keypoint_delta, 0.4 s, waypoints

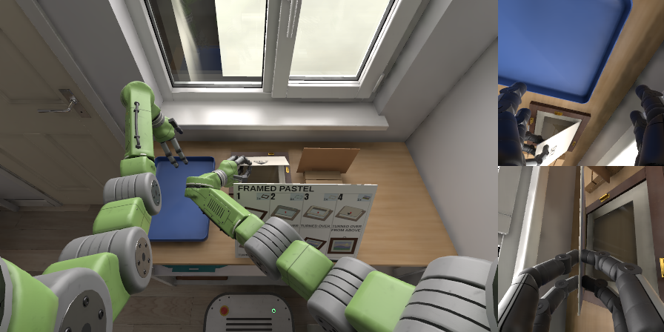R -12 737 495, 54 50 68, 6 78 -63, 0, tips 18 -6 145, 18 6 145, -18 6 146, -18 -6 146. L -265 683 538, 20 98 6, -27 0 96, 126, tips 18 74 147, 18 -74 147, -18 -74 147, -18 74 147. Base. Head 0 56. Camera 852, 0 83 55, 100 0 0

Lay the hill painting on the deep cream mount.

R497505500497496504498503498t500524486i500467476m500466476r500533476 L500499499 B500500500
